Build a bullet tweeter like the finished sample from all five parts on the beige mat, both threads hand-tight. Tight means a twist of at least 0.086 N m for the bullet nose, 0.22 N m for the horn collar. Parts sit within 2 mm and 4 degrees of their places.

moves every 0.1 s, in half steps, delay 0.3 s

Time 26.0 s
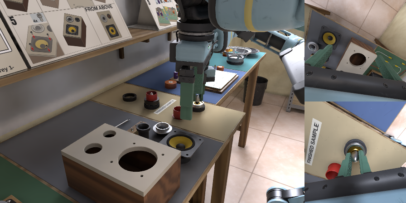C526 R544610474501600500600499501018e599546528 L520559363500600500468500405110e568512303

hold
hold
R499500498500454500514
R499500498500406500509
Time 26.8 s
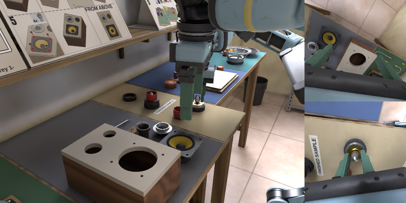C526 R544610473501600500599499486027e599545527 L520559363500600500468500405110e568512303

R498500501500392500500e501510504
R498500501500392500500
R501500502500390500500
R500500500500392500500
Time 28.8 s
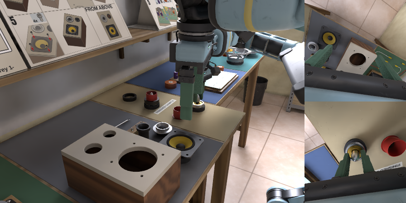C526 R544610473501600500437500422027e597559530 L520559363500600500468500405110e568512303

R500500500500438500500
R500502500500478500500
R500500500
hold
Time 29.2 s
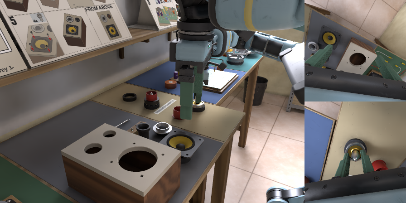C526 R544610473501600499513499401027e597560530 L520559363500600500468500405110e568512303

hold
hold
R500500500500546500473
R500500500500592500500
R500500500500608500500e502486499
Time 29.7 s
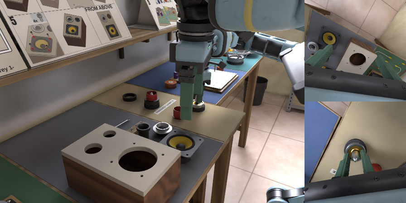C526 R544610473501600499523499403027e597561530 L520559363500600500468500405110e568512303

R500500500500610500500
R500500500500610500500
R500500500500608500500e503490501
R500502500500610500500
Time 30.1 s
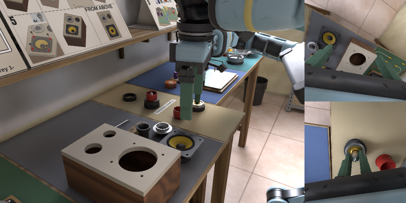C526 R544610473501600500469500405019e597559530 L520559363500600500468500405110e568512303

R500502500500610500500
R500502500500610500500e503488501
R500502500500608500500
R500502500500608500500
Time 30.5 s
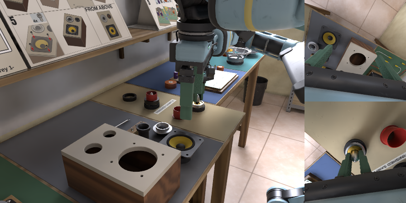C526 R544610473501600500408500460019e597557530 L520559363500600500468500405110e568511302

R500502500500610500500e504488499
R500502500500610500500
R500502500500610500500
R500502500500610500500e502490499
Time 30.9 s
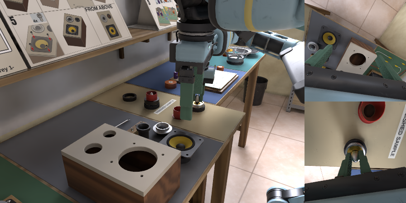C526 R544610473501600500409501541019e597555530 L520559363500600500468500405110e568511302

R500502500500610500500
R500502500500610500500e503484498
R500502500500610500500
R500502500500610500500
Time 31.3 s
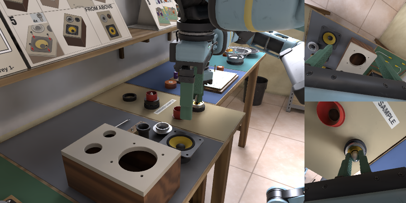C526 R544610473501600500469500595019e598553529 L520559363500600500468500405110e568512303

R500502500500610500500
R500502500500610500500e503484498
R500502500500608500500
R500502500500608500500
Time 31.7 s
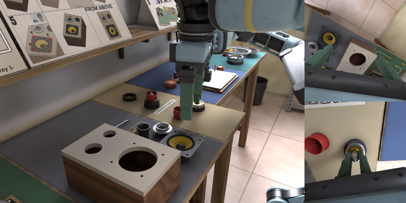C526 R544610473501600500549500587019e598550529 L520559363500600500468500405110e568512303

R500502500500608500500e504480495
R500502500500608500500
R500502500500602500500
R500502500500564500500
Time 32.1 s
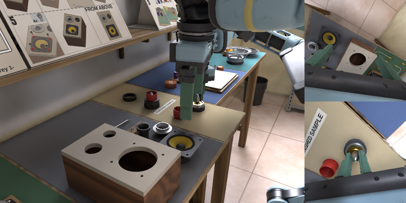C526 R544610474501600500598499521019e598547528 L520559363500600500468500405110e568512303

hold
hold
hold
R500502500500454500515
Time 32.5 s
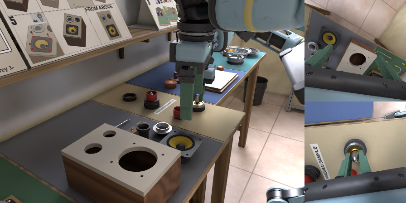C526 R544610474501600500589499455019e599544527 L520559363500600500468500405110e568512303

R500502500500406500508
R500500500500390500500e498514504
R499498498500388500500
R499500498500390500500
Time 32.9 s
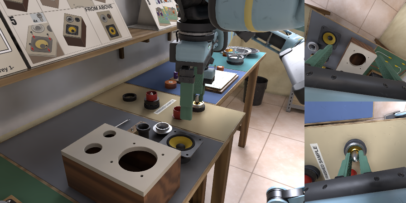C526 R544610474501600500594499466023e599544527 L520559363500600500468500405110e568512303

R500500500500392500500e502510506
R501500502498392501500
R500498500498392501500
R500502500500392500500
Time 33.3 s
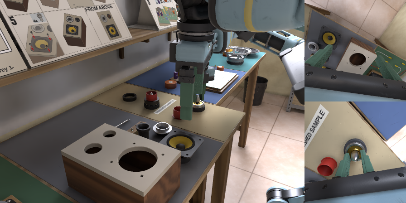C526 R544610473501600500588499547027e598548528 L520559363500600500468500405110e568512303

R498500501501392502500e499510503
R500500500501390502500
R500498500500390500500
R500500500500390500500e498510501
